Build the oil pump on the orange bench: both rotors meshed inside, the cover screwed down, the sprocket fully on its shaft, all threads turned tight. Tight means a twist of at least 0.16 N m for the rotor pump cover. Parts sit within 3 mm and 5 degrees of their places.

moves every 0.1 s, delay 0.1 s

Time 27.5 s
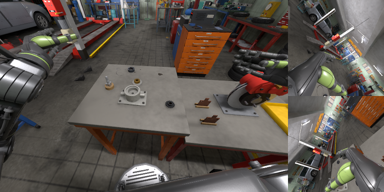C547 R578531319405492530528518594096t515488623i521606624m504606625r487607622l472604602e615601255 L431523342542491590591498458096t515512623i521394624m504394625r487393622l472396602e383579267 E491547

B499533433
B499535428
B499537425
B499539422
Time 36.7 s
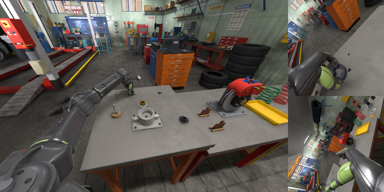C536 R613535262435493576574518565096t515488623i521606624m504606625r487607622l472604602e608605185 L470611418500600500492501400055t515489625i524420626m507419626r490460566l479461559e429572329 E523536

Lt501487499i499504500m499506499r500500497l500500498
Lt501484498i499506500m500507498
Lr500500497l501500497
Lt501485498i500508499m500509498r500500497
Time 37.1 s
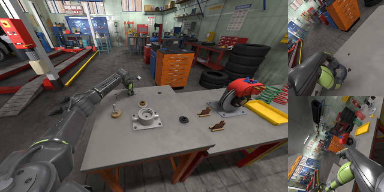C536 R613535262435493576574518565096t515488623i521606624m504606625r487607622l472604602e608605185 L470611418500600500492500400051t515486624i523420626m506420625r490460563l479461558e429572329 E523536

Lr500500497l501500498
Lt500485498r500500497l500500498
L499496499500501500500r500500497l500500498
L499486499500504500500
L499473499500508500500r500499498l500499498
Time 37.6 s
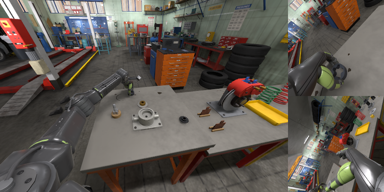C536 R613535262435493576574518565096t515488623i521606624m504606625r487607622l472604602e608605184 L470610418500600500491500400051t515487624i524421625m506421625r490460559l479461554e428571329 E523536

L500457499500513500500
L500445498500518500500
L502440493501521500500r499499499l500499499
L505445486501521500500
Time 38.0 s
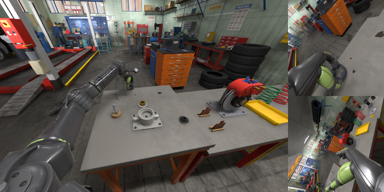C536 R613535262435493576574518565096t515488623i521606624m504606625r487607622l472604602e608605184 L471591418500600500469500405051t515487624i524421625m506421625r490460558l479460552e429562330 E523536

L512463469500522500500
L519484452500522500500r500499499l500499499e476505492
L522496444500522500500e472510489
L523500443500521499500
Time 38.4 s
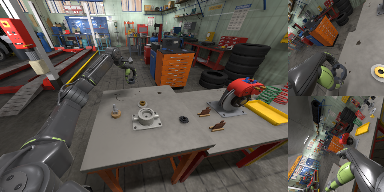C536 R613535262435493576574518565096t515488623i521606624m504606625r487607622l472604602e608605184 L477578402500600502439501421051t515487624i524421625m506421625r490458557l478458551e420562328 E523536

L524501443499521499500t501485498r500498499
L525500443499522500500
L525500444499522500500
L524500443499522500500
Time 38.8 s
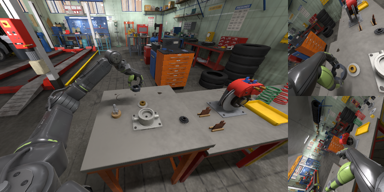C536 R613535262435493576574518565096t515488623i521606624m504606625r487607622l472604602e608605185 L489578375501600502414502449051t515487624i524421625m506421625r490457556l478458551e415566325 E523536

L524500442499522499500
L524502444499521499500
L521513452499518500500e500507499
L516525463499514500500
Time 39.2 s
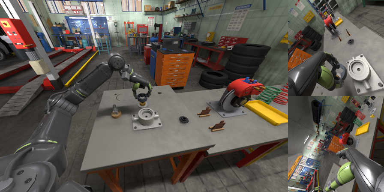C536 R613535262435492576574518565096t515488623i521606624m504606625r487607622l472604602e608605185 L499579354502600502403502475051t515487624i524421625m506421625r490457556l478458551e414568324 E523536

L509528479499508499500
L503525493
L499515499499501500500
L499504500
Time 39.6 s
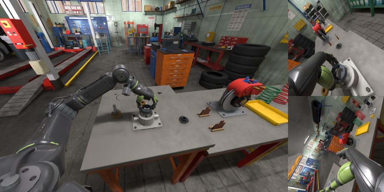C536 R613535262435493576574518565096t515488623i521606624m504606625r487607622l472604602e608605185 L502590346502600501401502485051t515487624i524421625m506421625r490457556l478458551e413573322 E523536

hold
hold
hold
hold
L500503501499499500500
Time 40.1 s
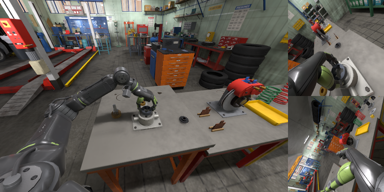C536 R613535262435493576574518565096t515488623i521606624m504606625r487607622l472604602e608605185 L502591346502600500401502485051t515487624i524421625m506421625r490457556l478458551e413573322 E523536

L501507501
L501508501499499500500
L500507501499499500500
L500507501
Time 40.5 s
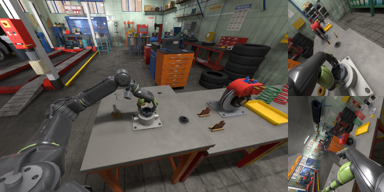C536 R613535262435492576574518565096t515488623i521606624m504606625r487607622l472604602e608605185 L503594347502600498401501484051t515487624i524421625m506421625r490457556l478458551e413575322 E523536

L500505500
hold
L499500500
hold
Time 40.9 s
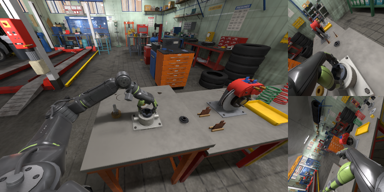C536 R613535262435492576574518565096t515488623i521606624m504606625r487607622l472604602e608605185 L503596347502600498401501484051t515487624i524421625m506421625r490457556l478458551e413575322 E523536

hold
Lt501489499i499506499m500506499
Lt500496500i500502500m500502500
Lt500501500i500499500m500499500
Lt500503500i500497500m500497500
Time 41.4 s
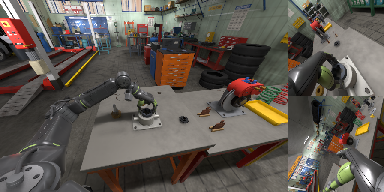C536 R613535262435492576574518565096t515488623i521606624m504606625r487607622l472604602e608605185 L503596347501600498401501484052t515488624i524420625m506420625r490457556l478458551e413575322 E523536

Lt500505500i500495500m500495500
Lt500504500i500495500m500495500r500502504l501502503
Ll500501503
Lr500502507l501502505
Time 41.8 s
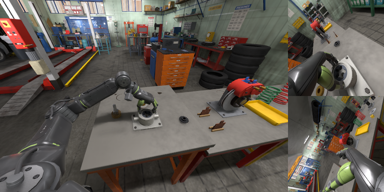C536 R613535262435492576574518565096t515488623i521606624m504606625r487607622l472604602e608605185 L503596347502600498401501484062t515492624i524415625m506415625r490458558l478459553e413575322 E523536

L498498500t500493500i500506500m500506500r500501507l501502506
L492487501500496500500t500497500i500501500m500501500
L483476503500491500500t500493500i499503500m500503500r500500502l500500502
L466476507500483500500i500505500m500505500r500500501l500500501
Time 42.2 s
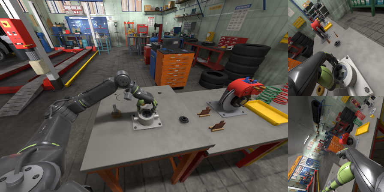C536 R613535262435492576574518565096t515488623i521606624m504606625r487607622l472604602e608605185 L500592348502600498402501479056t515488625i524418625m506418625r490459565l479461559e410573321 E523536

L450481511500476500500i500505500m500505500
L440486513500473501500t500496500i500505500m500505500
L439491514500472501500t500498500i500501500m500501500
L440495514500472501500t500493499i500504500m500504499r500500499l500499499
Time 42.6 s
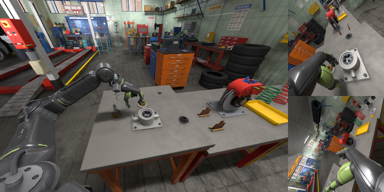C536 R613535262435492576574518565096t515488623i521606624m504606625r487607622l472604602e608605185 L479585353501600499416501446045t515483625i524423625m506423625r490460566l479461560e393565308 E523536

L443499513500474501500t500498500i500502500m500502500r500501500l500499500
L455504511501482500500t500493499i500505499m500505499r500500499l500500499
L469507508501489500500t500502500i500501500m500500501r500500501l500500501
L485506504500495501500i500499500m500499500
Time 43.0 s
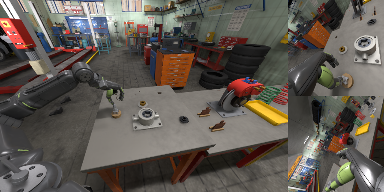C536 R613535262435492576574518565096t515488623i521606624m504606625r487607622l472604602e608605185 L456585358501600501439501421036t515478624i524427625m506427625r490460565l478461559e382557294 E523536

L495502502
L500500501
hold
hold
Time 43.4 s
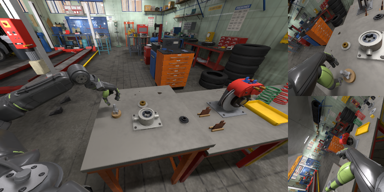C536 R613535262435493576574518565096t515488623i521606624m504606625r487607622l472604602e608605185 L454586358500600500441500419041t515481624i524425625m506425625r490460566l478461560e382556293 E523536

hold
L501500501
hold
L501500501
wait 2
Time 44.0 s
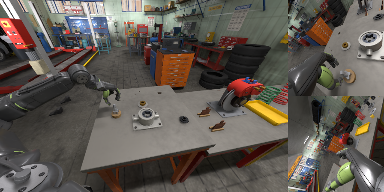C536 R613535262435493576574518565096t515488623i521606624m504606625r487607622l472604602e608605185 L454587359500600500441500419041t515481624i524425625m506425625r490460566l478461560e382557293 E523536

L501509499t500495500i500505500m500504500
L502519499
L501523499499501500500m500504500
L500521500t500497500i500501500m500501500l501500499
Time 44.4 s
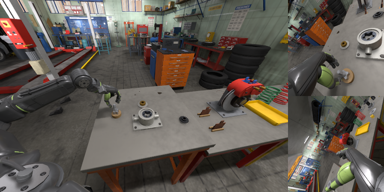C536 R613535262435493576574518565096t515488623i521606624m504606625r487607622l472604602e608605185 L454593358500600500440500420032t515477624i524430625m506429625r490460566l478461560e381556292 E523536

L500518500t500499500i500501500m500501500l501500500
L500514500t500496500i500503500m500502500r500500499l500500499
L500508501t500501500i500499500m500499500r499500500l500501500
Lt500495499i500502499m500502499r500500499l500500499
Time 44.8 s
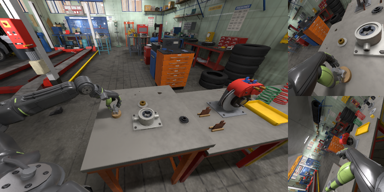C536 R613535262435493576574518565096t515488623i521606624m504606625r487607622l472604602e608605185 L454600358500600500440500420028t516474624i524432625m506430625r490460566l479461559e381556292 E523536

Lt499502500i500499500m500500501r500500501l500500501
L500499500t499497500i500504500m500504500
Lm500504501
Li500504500m500505500
Lt500497500i500504500m500505500
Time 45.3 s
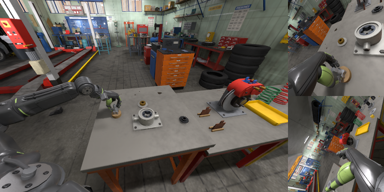C536 R613535262435493576574518565096t515488623i521606624m504606625r487607622l472604602e608605185 L454600358500600500440500420023t515472624i524434625m506434625r490460567l478461560e381556291 E523536

Lm500505500
Lt500497500i500504500m500505500
Lt500497500i500504500m500505500
Li500504501m500505500
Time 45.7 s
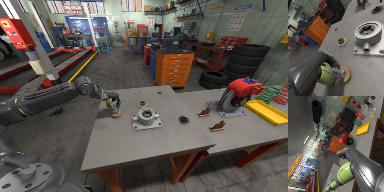C536 R613535262435493576574518565096t515488623i521606624m504606625r487607622l472604602e608605185 L454600358500600500440500420015t515469624i524439625m506440626r490460567l478461560e381556291 E523536

Lt500502500i500504500m500501499
Li500505500m500500499
Lt500499500i500503499m500502499
Lt501493499i499503499m500505499r500500499l501500499
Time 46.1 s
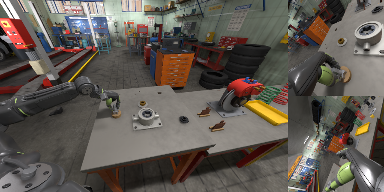C536 R613535262435493576574518565096t515488623i521606624m504606625r487607622l472604602e608605185 L454600358500600500440500420014t515471624i524443626m506441625r490460567l478461560e381556291 E523536

Lt501488497i499505498m500507498r500500497l501500497
Lt501488497
Lt501488497i499506498r500500497l501500497
Lr500500497l501500497
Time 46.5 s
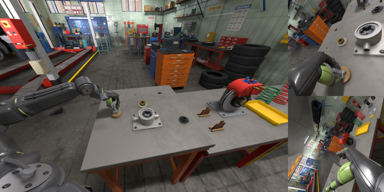C536 R613535262435493576574518565096t515488623i521606624m504606625r487607622l472604602e608605185 L454600358500600500440500420011t515469624i524444625m507443625r490460564l479461557e381556291 E523536

Lm499506497r500500497
Lr500500497l500500498
Lr500500497l500500498
hold
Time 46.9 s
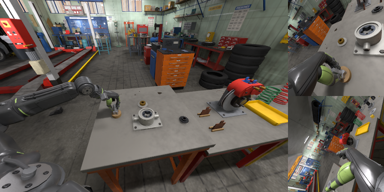C536 R613535262435492576574518565096t515488623i521606624m504606625r487607622l472604602e608605185 L454600358500600500440500420010t515469624i524444625m506443625r490460559l479461554e381556291 E523536

Lr500499497l500499498
hold
hold
L500489500r499499499l500499499
L501477500
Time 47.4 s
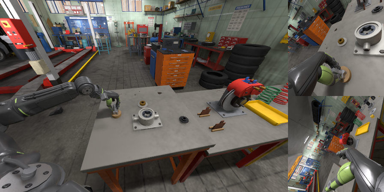C536 R613535262435493576574518565096t515488623i521606624m504606625r487607622l472604602e608605185 L454599358500600499440500420010t515469624i524444625m506443625r490459557l479460552e381556292 E523536

L505469499500504500500t501488496r500499499l500499499
L512467497500509500500r500498499
L526469494500514500500t501486496m500507497
L539472491500518500500t501485496i498507498m500508497e524514534
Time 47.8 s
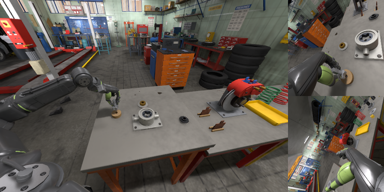C536 R613534262435493576574518565096t515488623i521606624m504606625r487607622l472604602e609605185 L458587357500600500433500426010t515469624i524444625m506443625r490458556l478458551e385560298 E523536

L547478489500519500500t501484495i498507497e529512537
L551485488500519500500m499509496
L552490487500519500500
L552493487500518499500
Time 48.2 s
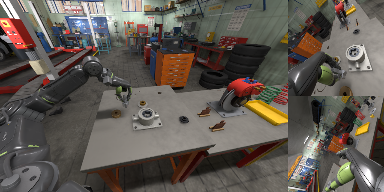C536 R613534262435493576574518565096t515488623i521606624m504606625r487607622l472604602e609605185 L479578352500600499414500448010t515468624i524444625m506443626r490457556l478458551e400565315 E523536

L550502488500517499500
L544511489500516500500
L531516492500510500500
L517517495500504499500
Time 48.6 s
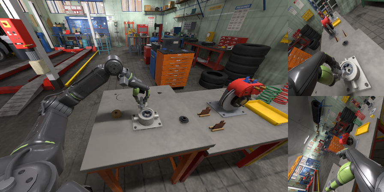C536 R613534262435493576574518565096t515488623i521606624m504606625r487607622l472604602e608605185 L500581347500600499404500471010t515468624i524444625m506443626r490457556l478458551e414569324 E523536

L506509498
hold
L499499499
hold
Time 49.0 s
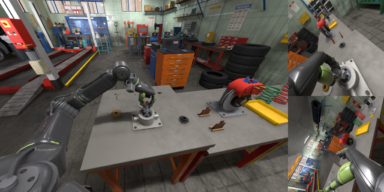C536 R613534262435493576574518565096t515488623i521606624m504606625r487607622l472604602e608605185 L503585347501600499404501473010t515468624i524444625m506443626r490457556l478458551e415571324 E523536

L499499500
L498501500501500500500
L498505499502501500500
L498507499502501500500
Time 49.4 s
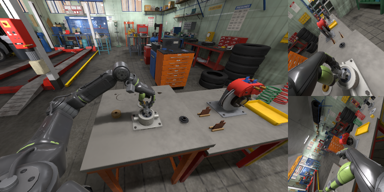C536 R613534262435492576574518565096t515488623i521606624m504606625r487607622l472604602e608605185 L503586346501600501404501474010t515468624i524444625m506443626r490457556l478458551e414571323 E523536

L498508499
L498508500
L499509500
L499510500t500485495i499506498m499509495
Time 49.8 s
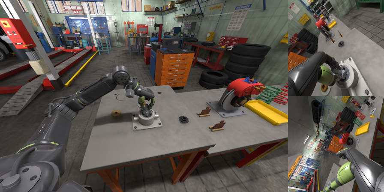C536 R613534262435492576574518565096t515488623i521606624m504606625r487607622l472604602e608605185 L502590346501600501403501474010t515468624i524444625m506443626r490457556l478458551e412573322 E523536

L500511500
L500509500
L499507499
L499503499
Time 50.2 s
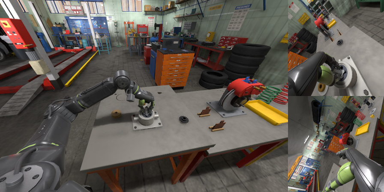C536 R613534262435492576574518565096t515488623i521606624m504606625r487607622l472604602e608605185 L502594347501600501404501474010t515468624i524444625m505443625r490457556l478458551e412575321 E523536

hold
hold
hold
hold
L499500500
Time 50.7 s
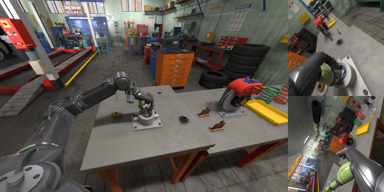C536 R613534262435492576574518565096t515488623i521606624m504606625r487607622l472604602e608605185 L502595346501600501404501474009t515468624i524444625m505443625r490457556l478458551e411575321 E523536

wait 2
Lt500489497i499504499m500507497
Lt500496499i500501500m500503499
Lt500501500i500499500m500499500
Lt500503500i500497500m500497500
Lt500505500i500495500m500495500
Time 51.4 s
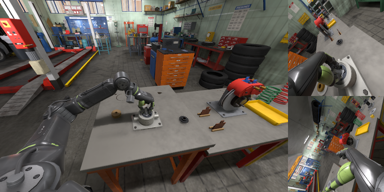C536 R613534262435492576574518565096t515488623i521606624m504606625r487607622l472604602e608605185 L502595346501600501404501474013t514470624i524442625m505441625r490457556l478458551e411575321 E523536

L499500500t500506500i500491500m500491500r500502504l500500503
Lt501502500m501493500r500501504l500501503
Lm501497500r500502507l501502506
L499497500t500502500i500495500m501496500l500501503
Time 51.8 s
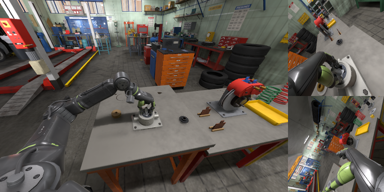C536 R613534262435492576574518565096t515488623i521606624m504606625r487607622l472604602e608605185 L502595346501600501403501474025t515474624i524434625m506433625r490459561l478460555e411575321 E523536

L499488500t500503500m500496500r500500503l500500503
L499478500t500505500i500495500m500495500r500500502l500500502
L500472500500498500500t500515500i500485500m500485500r500500502
L499470504500495500500t500517500i500483500m500483500
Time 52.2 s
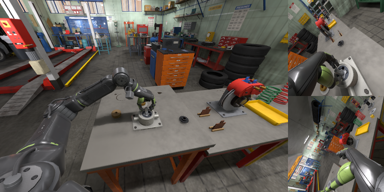C536 R613534262435492576574518565096t515488623i521606624m504606625r487607622l472604602e608605185 L502587347501600502404501473040t515480624i524426626m506426626r490459565l478460558e413572323 E523536

L497471516500489500500r500500501l501500501
L494477530499484500500
L492493542499482500500
L491509548500482500500l500501501
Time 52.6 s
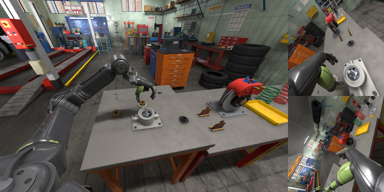C536 R613534262435492576574518565096t515488623i521606624m504606625r487607622l472604602e608605185 L500579359500600501412501453066t515493624i524413625m506413625r490459566l479460559e416568325 E523536

L491521548500482500500
L492528544500482500500e505506501
L493535537500483500500e502509499
L494539528500486500500
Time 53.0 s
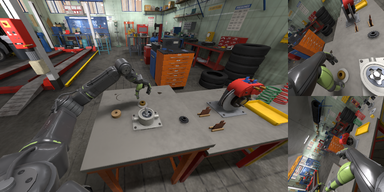C536 R613535262435493576574518565096t515488623i521606624m504606625r487607622l472604602e608605185 L496591378500600500428500431066t515494624i524413625m506413625r490459566l479461560e419571326 E523536

L496534517501492500500
L498525509
L499513503
hold
